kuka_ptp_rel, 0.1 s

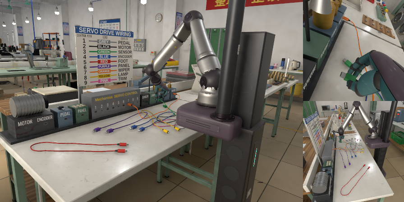R joints 28 38 27 108 107 -58 -30, 506 -168 74, 20 -4 -98, -17 -98 0, 11, tips 15 35 124, 24 60 125, 6 62 125, -10 42 56, -22 42 51. Torso joints 649. Base. Camera -344 893 403, 63 -74 -25, -75 -66 4

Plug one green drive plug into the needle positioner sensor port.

PTP_REL {A1 -0.42, A2 -0.35, A3 0.07, A4 1.57, A5 -1.34, A6 0.92, A7 0.88}
GRIP(0.0)
SET_thumb({thumb_x 0.0, thumb_y 1.0, thumb_z 0.0})
